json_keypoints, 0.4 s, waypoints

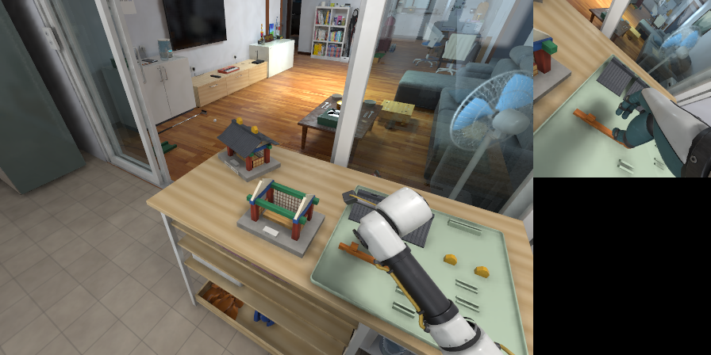R 424 -434 109, 0 0 -100, 69 -72 0, 24, tips 15 27 125, 24 67 126, 7 67 125, -10 40 66, -21 39 59. Base. Camera 91 -29 630, 77 -22 -60, -27 -96 1
{"arm": {"points": [423.5, -433.4, 229.2, 408.6, -417.6, 109.2, 439.4, -449.6, 109.3], "thumb": [14.6, 27.3, 124.6], "index": [24.0, 66.5, 125.6], "middle": [6.6, 67.0, 125.1], "ring": [-10.0, 40.3, 66.0], "little": [-21.1, 39.1, 59.4]}, "base": [0.0, 0.0, 0.000]}

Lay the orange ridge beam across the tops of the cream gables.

{"arm": {"points": [418.2, -440.7, 159.4, 403.7, -423.8, 39.4, 432.9, -456.9, 39.3], "thumb": [14.7, 28.3, 124.6], "index": [24.0, 66.1, 125.5], "middle": [6.6, 66.0, 125.1], "ring": [-10.0, 40.4, 65.8], "little": [-21.6, 39.4, 59.3]}}
